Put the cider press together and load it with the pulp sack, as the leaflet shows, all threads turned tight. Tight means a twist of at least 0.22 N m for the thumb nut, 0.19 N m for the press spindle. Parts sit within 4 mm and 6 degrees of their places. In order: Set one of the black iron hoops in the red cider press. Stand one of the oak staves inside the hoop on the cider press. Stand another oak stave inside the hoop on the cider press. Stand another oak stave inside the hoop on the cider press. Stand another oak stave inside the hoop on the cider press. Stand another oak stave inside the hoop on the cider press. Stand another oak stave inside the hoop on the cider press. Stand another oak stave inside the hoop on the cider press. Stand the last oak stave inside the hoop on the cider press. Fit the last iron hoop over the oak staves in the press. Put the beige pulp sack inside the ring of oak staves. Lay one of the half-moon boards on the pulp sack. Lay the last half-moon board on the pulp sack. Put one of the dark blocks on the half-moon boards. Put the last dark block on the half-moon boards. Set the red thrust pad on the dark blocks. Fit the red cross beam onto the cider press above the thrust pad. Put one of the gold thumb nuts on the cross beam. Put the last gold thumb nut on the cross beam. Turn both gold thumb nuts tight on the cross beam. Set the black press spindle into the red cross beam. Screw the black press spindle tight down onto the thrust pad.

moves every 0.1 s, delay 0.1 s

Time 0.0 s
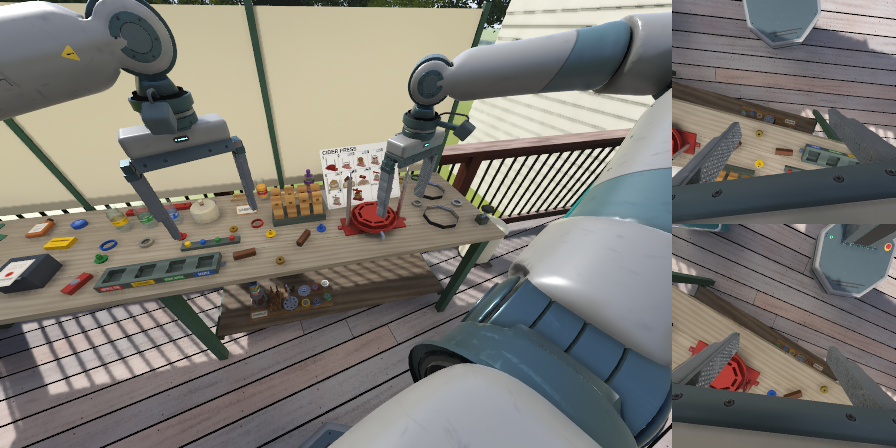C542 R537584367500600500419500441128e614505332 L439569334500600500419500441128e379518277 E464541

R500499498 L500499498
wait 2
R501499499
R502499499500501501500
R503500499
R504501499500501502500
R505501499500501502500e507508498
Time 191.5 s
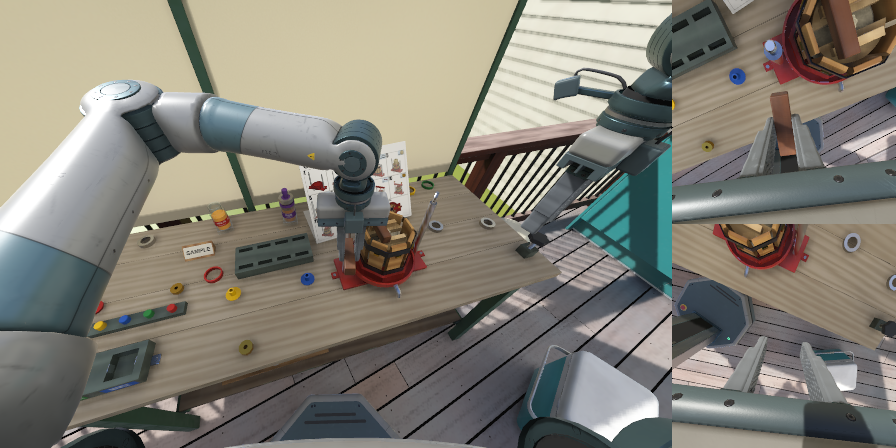C547 R589574324500600500586500551049e653531274 L506606331500600500600500504023e422534341 E499546

L557485552501488499500
L554493558501489499500
L551499562501490499500
L544509557502491499500
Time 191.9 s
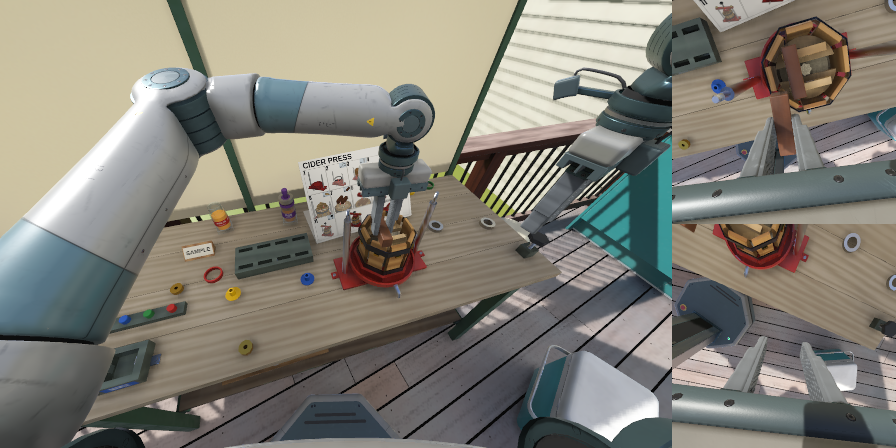C547 R589574324500600500586500551049e653531274 L525600346499600499598501518023e441531341 E499546

L534523545502493499500
L521531530
L510531516
L502523507
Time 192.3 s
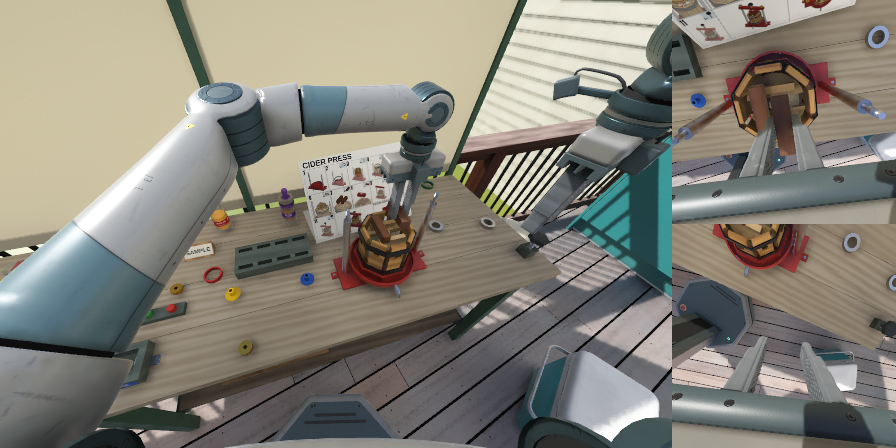C547 R589574324500600500586500551049e653531274 L538605361500600499596501526023e456536339 E499546

hold
hold
hold
hold
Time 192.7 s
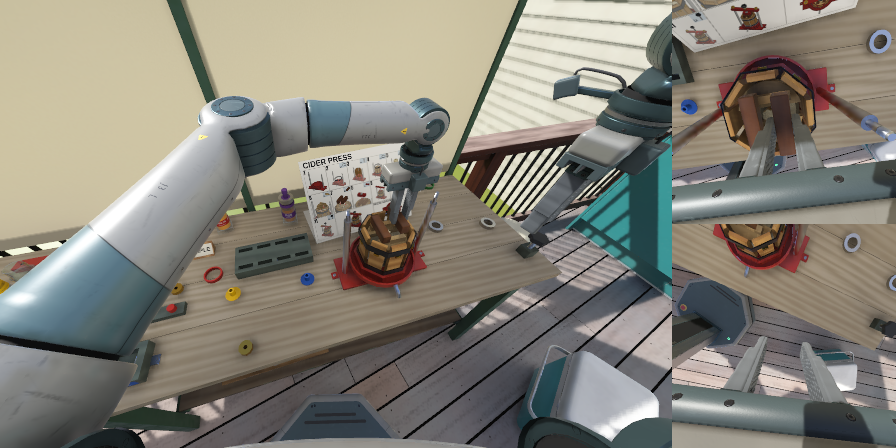C547 R589574324500600500586500551049e653531274 L539611363500600500596500527023e457540340 E499546

L499503499500499500500
L499507499
L499512499
L499514499
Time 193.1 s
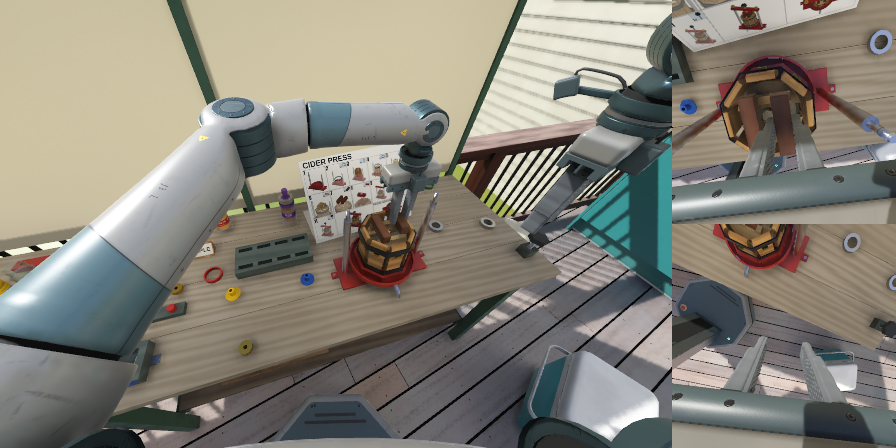C547 R589574324499600500586500551049e653531274 L539612363500600500596500527023e457540340 E499546

L499514498
L499511498
L499507498501500500500
hold
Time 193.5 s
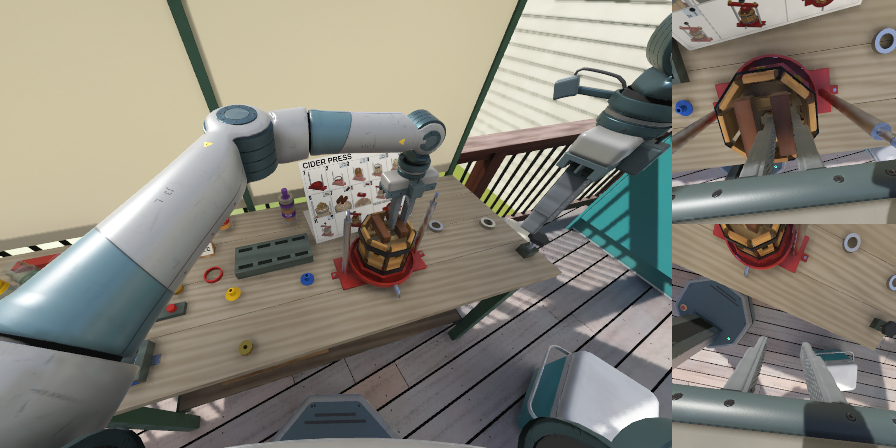C547 R589574324499600500586500551049e653531274 L539617363500600500596500527023e457543340 E499546

hold
hold
hold
L499499499500500500511
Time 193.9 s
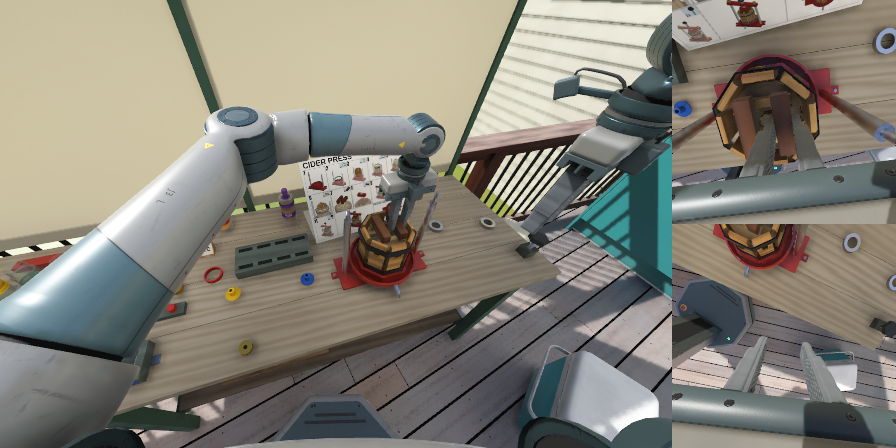C547 R589574324499600500586500551049e653531274 L539618363500600500596500527023e457543340 E499546

hold
hold
L499499499
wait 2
L499497499
L499489499
L499476499
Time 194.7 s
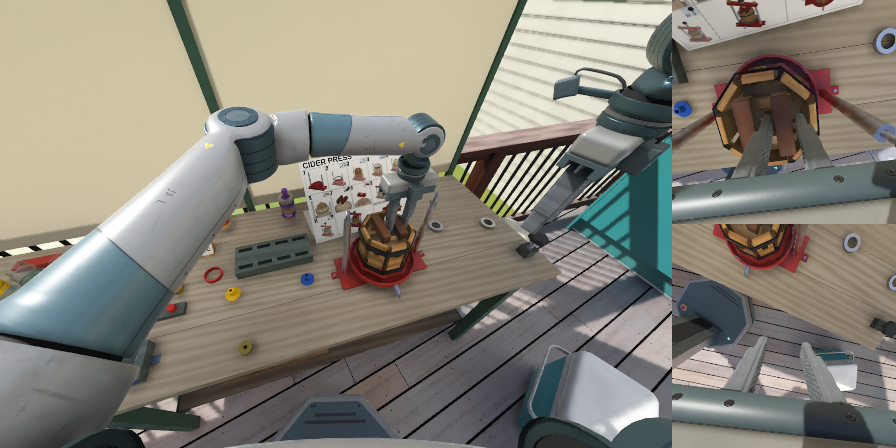C547 R589574324499600500586500551049e653531274 L539618363500600500596500527034e457543340 E499546

L499455499
L499437499
L498423498
L495419497
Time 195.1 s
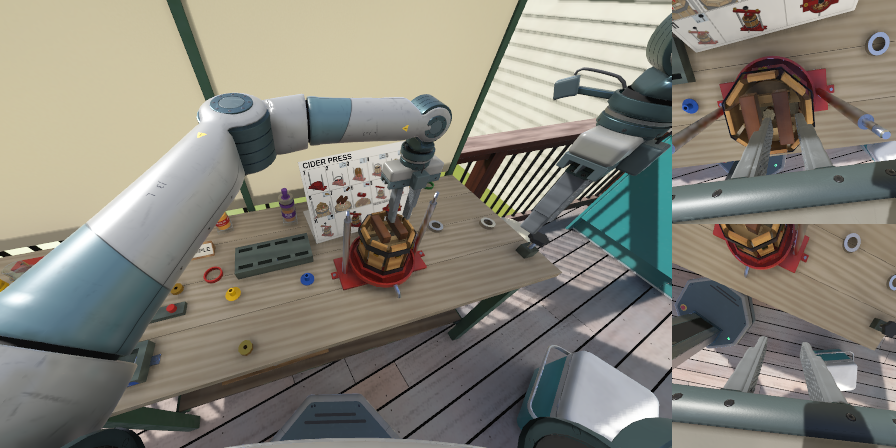C547 R589574324499600500586500551049e653531274 L539607363500600500596500527034e457537339 E499546

L481430491500501500500
L463447484500502500500
L443474477500503500500
L429495473500503500503
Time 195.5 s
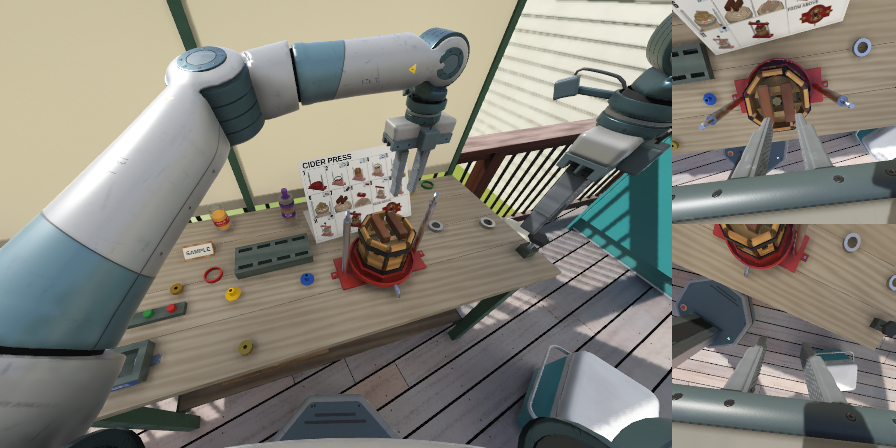C547 R589574324499600500586501551049e652531274 L535584362500600501596500527034e453524337 E499546

L422510470499503500500
L420516469499503500500
L420518468499503501500
L420518467499504501500
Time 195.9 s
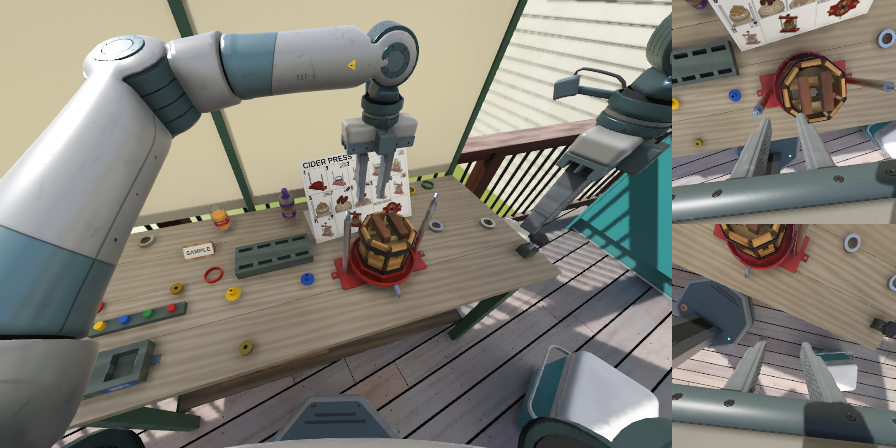C547 R589574324499600500586500551049e653531274 L513584353501600501597499523037e428523338 E499546

L420518467499504501500
L420519467499504501503
L419519468499503500500
L419519468499503500500
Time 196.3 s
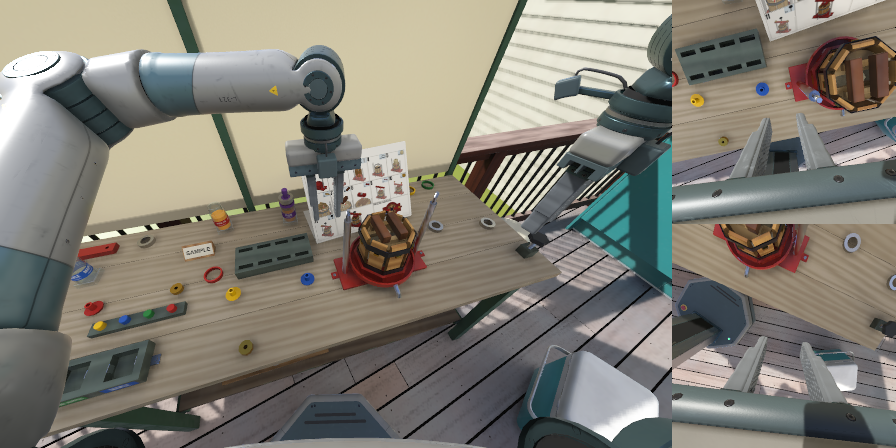C547 R589574324499600500586501551049e653531274 L487589344501600501598499519040e402526335 E499546

L420518468499503501500e423516464
L420518468499504501500e426516458
L420518468499504501500e427516451
L420519467499504501503
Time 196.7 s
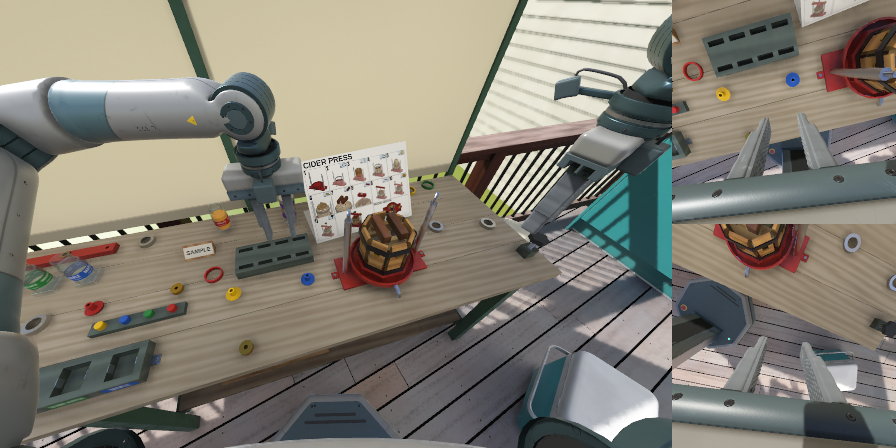C547 R589574324499600500586500551049e654531274 L462595334501600501599499516040e378531324 E499546

L420519468499503501500
L421518468499503501500
L421518468499503500500
L421518468499504500500
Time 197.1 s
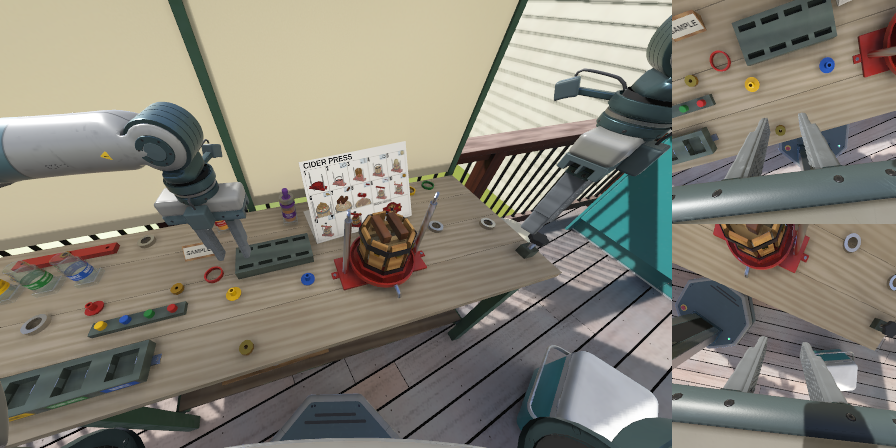C547 R589574324499600500586501551049e654531274 L437601325500600501599499512043e354538305 E499546

L421517468500504501500
L421517468500504501503
L422517468500503501500
L421517469500503501500
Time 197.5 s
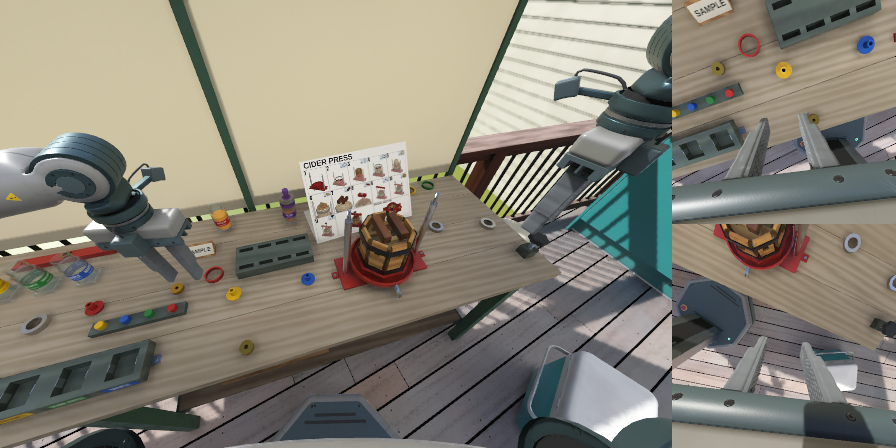C547 R589574324499600500586500551049e654531274 L412607315501600501600499507044e336546276 E499546

L422517469500503501500
L421517469500504501500
Re499499502 L422517469e497510411
L422517469500504501500
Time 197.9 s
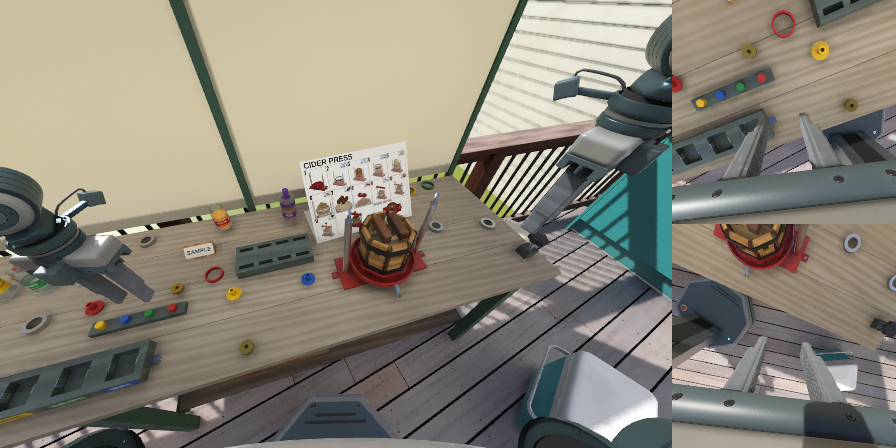C547 R589574324499600500586500551049e654531274 L386613306501600500600499504046e328551243 E499546

L422517469500504501503
L422517468500504501500
L422517468500503501500e512504440
L422517468500503501500e513506450
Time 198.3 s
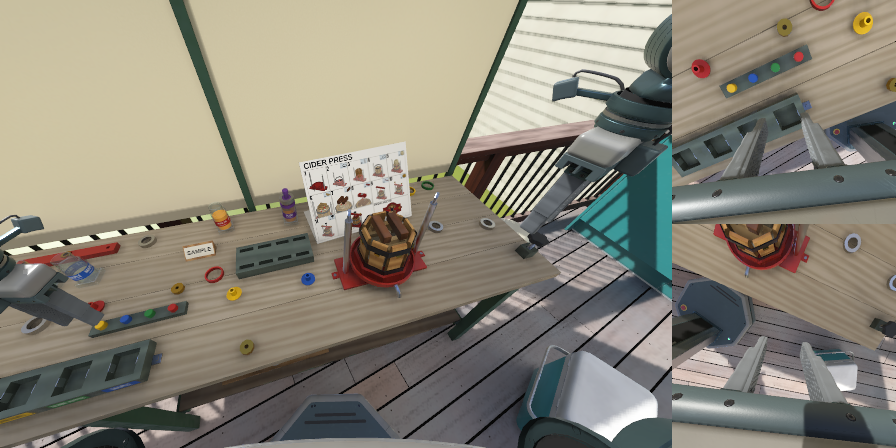C547 R589574325499600500586500551049e654531275 L361619297501600500600499500049e330554217 E499546

L422517469500504501500e512506458
L422517469500504501500e511504466
L422517469500504501503e509501473
L422517469500503501500e507501481
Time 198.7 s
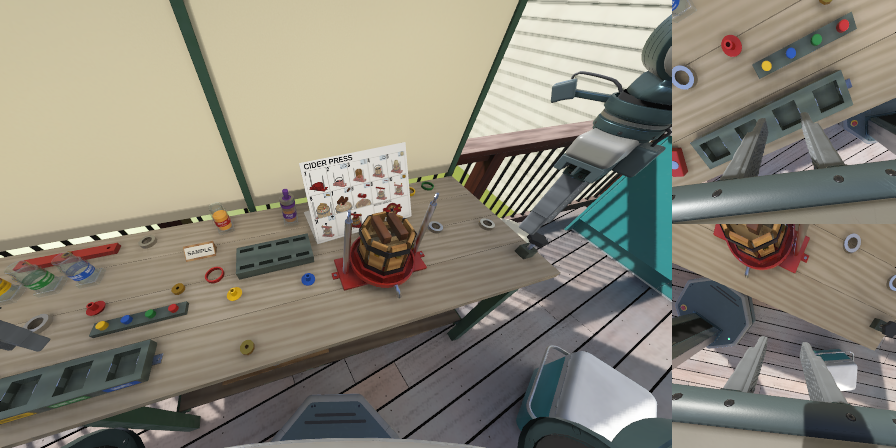C547 R589575325500600500586500551049e654531275 L336625287501600500600499496049e334556202 E499546

L421517469500503502500e505501487
L422517470500504502500e502501495
L422517470500504502500e500500500
L422517470500504501500e497502508
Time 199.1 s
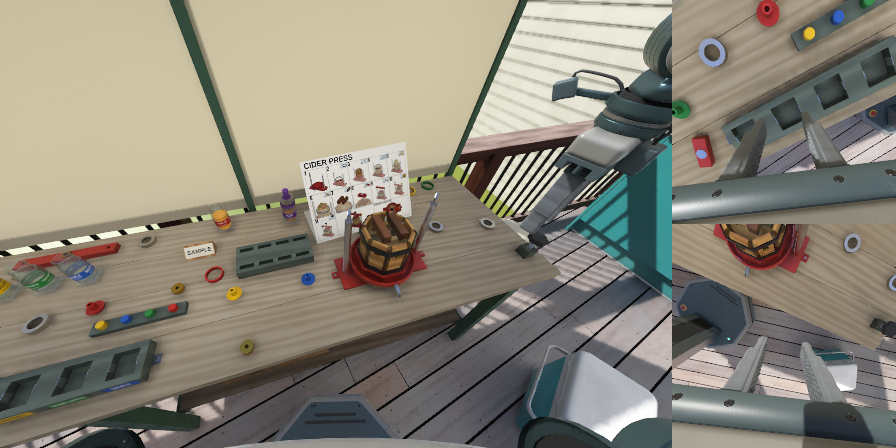C547 R589574325500600500586500551049e654531275 L314630279501600500600499493052e336556197 E499546

L422516471500504501503e494504516
L422516471e492503522
L422516471500503502500e490503529
L423517472500504502500e488503539
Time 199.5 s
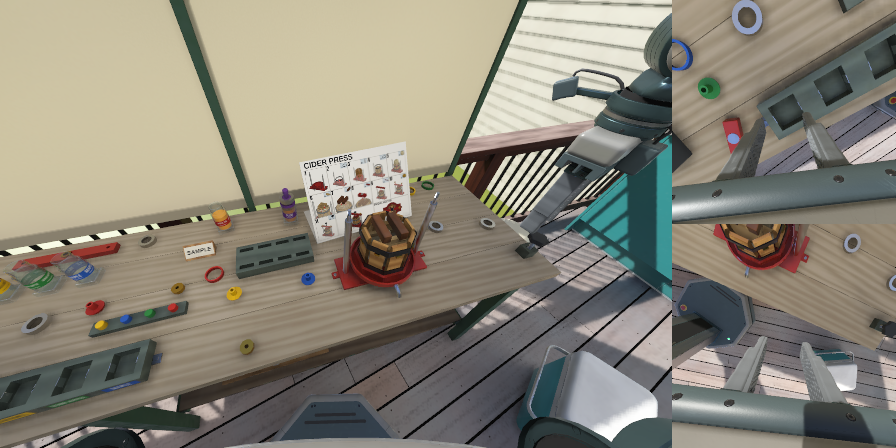C547 R589574325500600500586500551049e654531275 L285636268502600500599498488055e335557200 E499546

L431519475e487505545
L442522480500503501500
L461522487500502502500
L478519494
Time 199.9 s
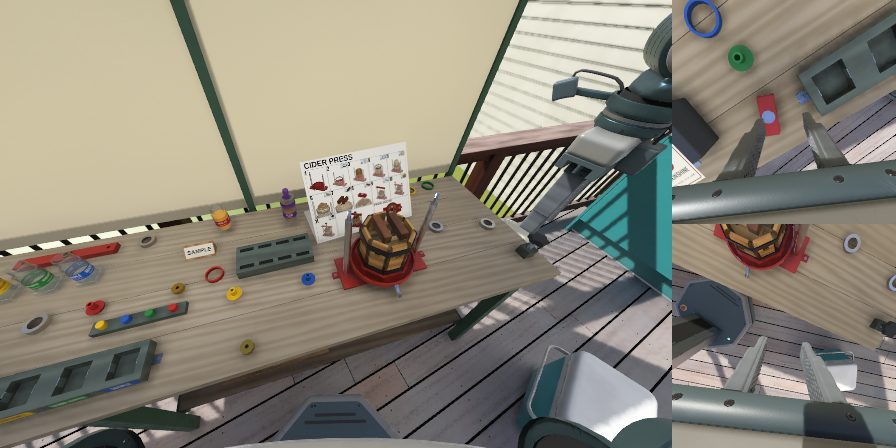C547 R589574325500600500586500551049e654531275 L263644259502600500599498485055e331558213 E499546

L492512499
hold
hold
hold
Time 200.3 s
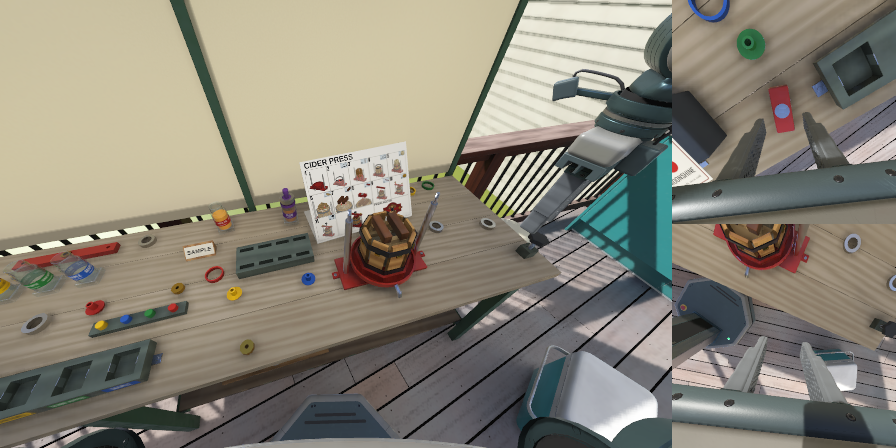C547 R589574325500600500586500551049e654531275 L257649257500600500599500483055e330559220 E499546

hold
hold
hold
hold
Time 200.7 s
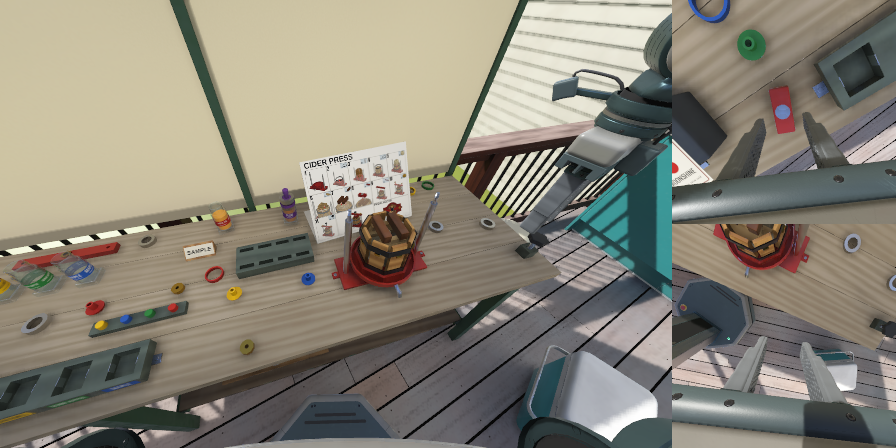C547 R589574325500600500586500551049e654531275 L257649257500600500599500483055e330559220 E499546

L502498500
hold
L502498500
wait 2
L501508500500499500500
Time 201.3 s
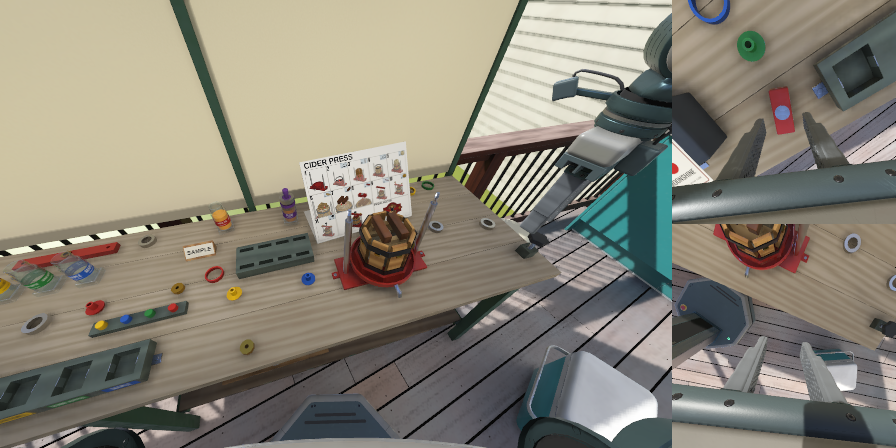C547 R589574325500600500586500551049e654531275 L257649258500600500599500484055e330559219 E499546

L500518501500498500500
L500529501
L500534501500498500500
L500531500
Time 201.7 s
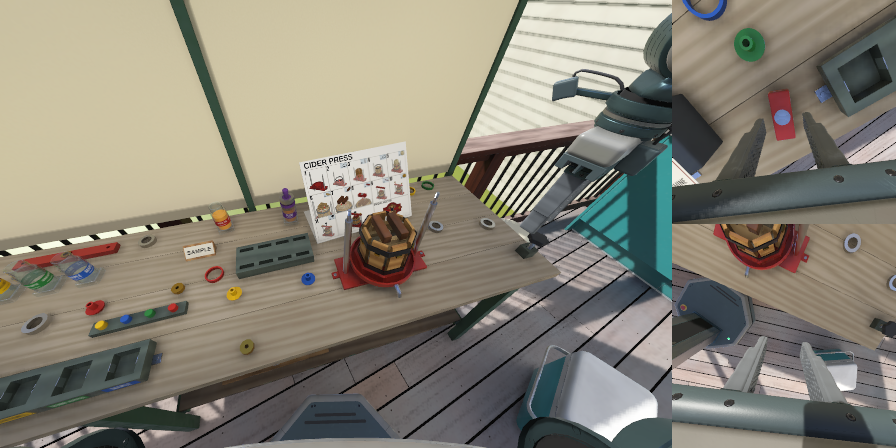C547 R589574325500600500586500551049e654531275 L257654258500600500599500485055e330559223 E499546

L499525499e498499528
L499514498e498496521
hold
hold
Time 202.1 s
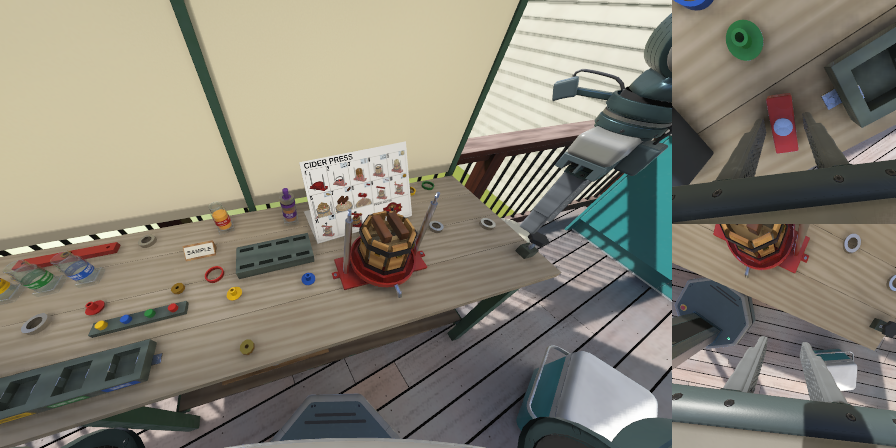C547 R589574325500600500586500551049e654531275 L257663258500600500599500486055e329559231 E499546

L501499499
hold
L501499500
hold
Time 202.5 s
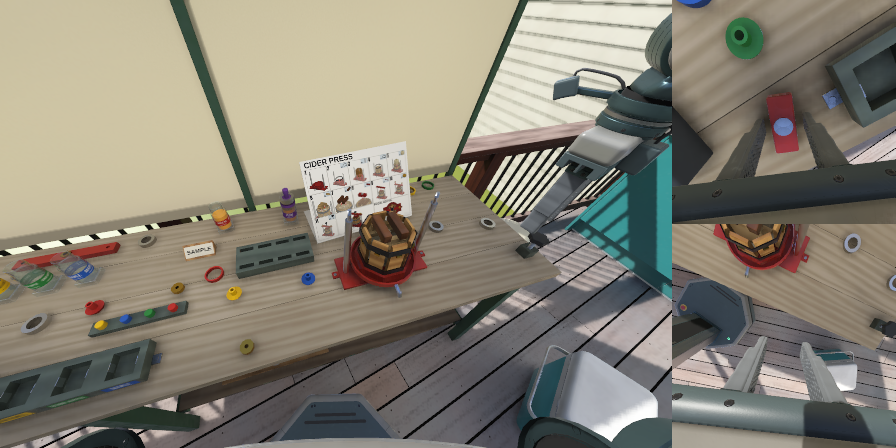C547 R589574325500600500586500551049e654531275 L257663258500600500599500486055e329559232 E499546

hold
hold
L501498499500500500460
L501498499500500500460
L501498499500500500460
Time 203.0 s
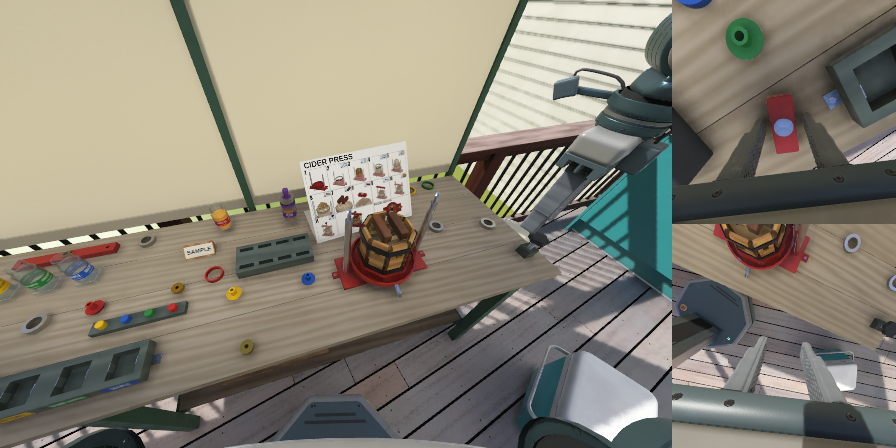C547 R589574325500600500586500551049e654531275 L257664258500600500599500486052e329559232 E499546

L501499499500500500490
L502494499500500500490
L502484499500500500490
L504471501
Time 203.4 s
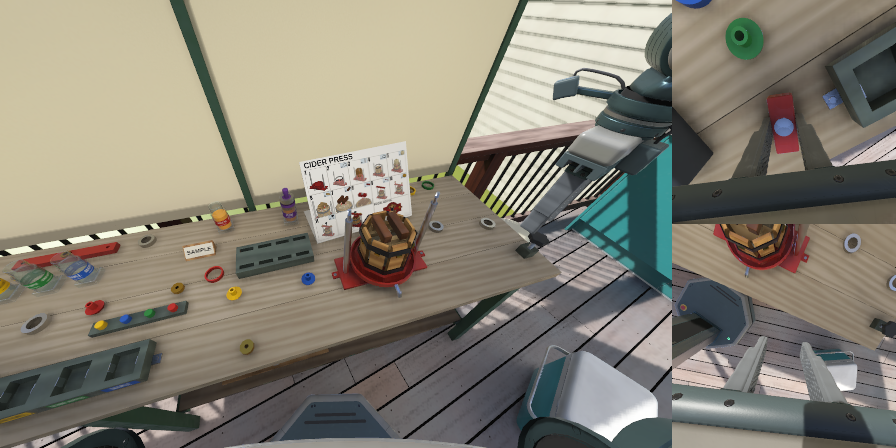C547 R589574325500600500586500551049e654531275 L257663258501600500599499486034e329559232 E499546

L508460502501501500500
L512453504501502501500
L520454508501503501500
L536461517500505501500
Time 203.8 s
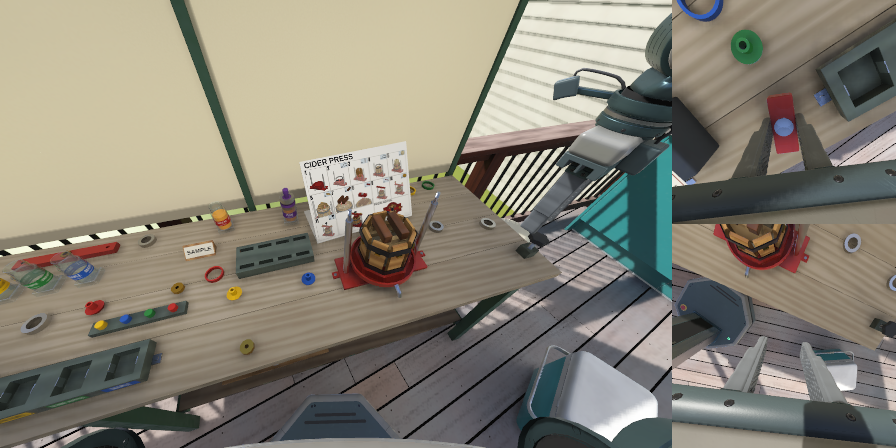C547 R590574325500600500586500551049e654531275 L259654259501600500599499485034e330557222 E499546

L553470526500507500500
L566477533500509500500
L574481536501510499500e507491473
L578483537501511499500e506494480
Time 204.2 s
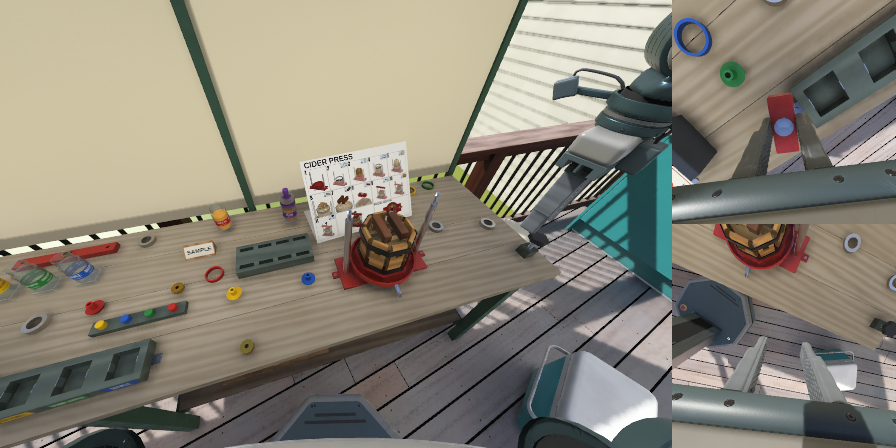C547 R589574325500600500586500551049e654531275 L273643266499600500598501478034e332552209 E499546

L579484537501511499500e504496488
L579485538500511499500e501498497
L580485537500511498500
L580485538500511498500
